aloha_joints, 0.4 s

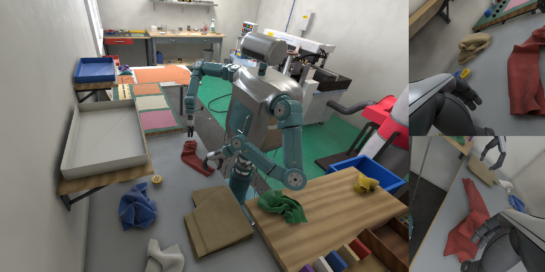R joints 84 69 -120 119 77 -22 -20, 343 -226 63, 0 0 -100, 37 93 0, 35, tips 15 22 124, 21 72 125, 4 72 125. L joints 15 46 -39 138 22 -78 36, 355 166 113, 0 0 -100, -92 39 0, 45, tips 15 -17 124, 21 -77 126, 4 -77 125. Torso joints 358. Base. Camera 721 806 860, -34 -73 -59, -92 37 7
[0.268, 0.808, -0.679, 2.413, 0.389, -1.356, 0.632, 0.47, 0.015, -0.017, 0.124, 0.021, -0.077, 0.126, 0.004, -0.077, 0.125, 1.458, 1.200, -2.091, 2.083, 1.344, -0.382, -0.343, 0.36, 0.015, 0.022, 0.124, 0.021, 0.072, 0.125, 0.004, 0.072, 0.125, 0.358, 0.000, 0.000, 0.000]

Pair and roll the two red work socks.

[0.268, 0.808, -0.679, 2.414, 0.389, -1.357, 0.632, 0.47, 0.015, -0.016, 0.125, 0.021, -0.077, 0.126, 0.004, -0.077, 0.125, 1.402, 1.119, -2.085, 1.993, 1.360, -0.312, -0.358, 0.28, 0.015, 0.024, 0.124, 0.021, 0.069, 0.125, 0.004, 0.070, 0.125, 0.358, 0.000, 0.000, 0.000]
